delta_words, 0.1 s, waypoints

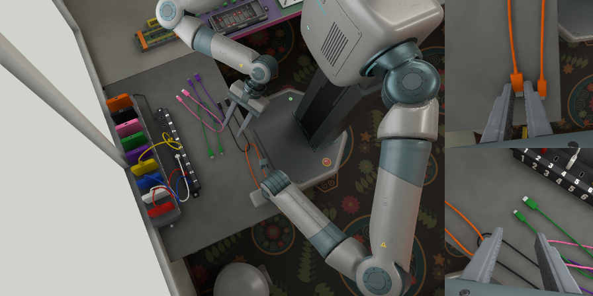R 37 1129 417, -33 86 -40, -78 0 63, 49. L 150 1213 182, 0 100 0, 90 0 44, 16. Base. Camera 1226, 0 96 29, 100 0 0

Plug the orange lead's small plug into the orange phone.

R left 9 up 10 near 5 tipaway 1 cw 10 tipright 1 L right 0 tipaway 0 close 16 B500501500
